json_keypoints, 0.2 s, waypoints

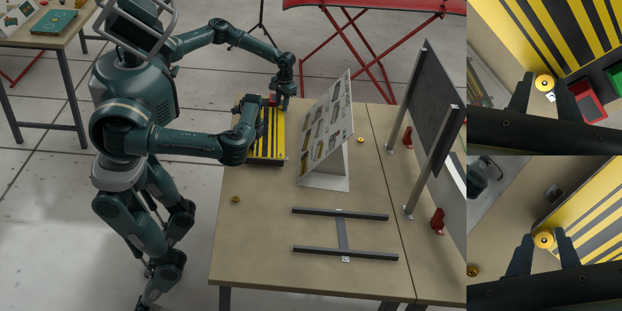R 400 84 69, -1 1 -100, 51 86 0, 32. L 520 385 70, 1 -2 -100, -67 74 -2, 32. Base. Camera 419 -1129 1092, -5 75 -66, 100 9 3
{"right": {"points": [400.8, 82.8, 188.7, 386.4, 61.3, 68.7, 412.8, 105.7, 68.8]}, "left": {"points": [519.1, 387.0, 190.0, 502.5, 404.3, 69.6, 537.6, 365.8, 70.5]}, "base": [0.0, 0.0, 0.000]}

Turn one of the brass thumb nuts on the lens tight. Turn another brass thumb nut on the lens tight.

{"right": {"points": [402.1, 83.2, 188.3, 400.2, 57.4, 68.3, 401.2, 109.0, 68.3]}, "left": {"points": [519.3, 386.3, 189.9, 495.3, 392.8, 69.7, 544.8, 376.6, 70.2]}, "base": [-0.4, 0.3, 0.000]}
